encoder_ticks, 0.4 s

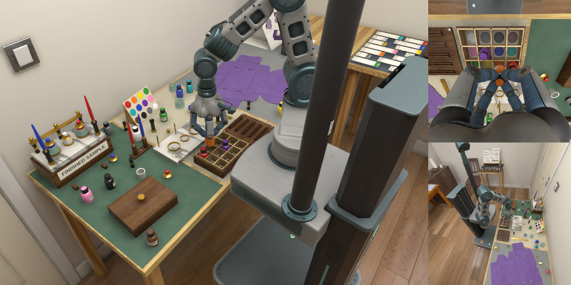R joints 60 -104 11 130 0 40 -5, 353 63 873, 0 0 -100, 64 76 0, 15, tips 0 -17 156, 17 0 157, 0 17 157, -17 0 157. Torso joints 569. Base. Camera -266 662 1595, 53 -53 -67, -73 -68 -3
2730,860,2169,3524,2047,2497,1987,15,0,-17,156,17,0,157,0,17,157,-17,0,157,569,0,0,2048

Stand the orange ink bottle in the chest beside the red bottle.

2761,833,2248,3516,2047,2425,1982,0,0,-4,149,-4,0,144,0,-5,144,4,0,145,570,0,0,2048
